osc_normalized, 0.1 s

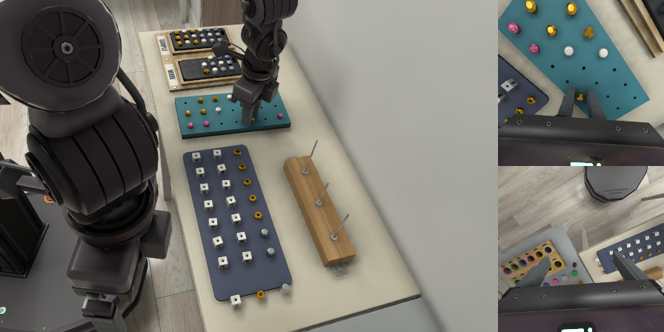R 405 -326 258, 0 0 -100, 0 100 0, 110. L 524 145 28, 0 0 -100, 44 90 0, 21. Base. Camera 496 -490 693, 4 60 -80, 99 8 12

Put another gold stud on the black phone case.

[0.000, 0.000, 0.000, 0.000, 0.000, 0.000, -1.00, 0.000, 0.000, 0.000, 0.000, 0.000, 0.000, 1.00, 0.000, 0.000, 0.000]
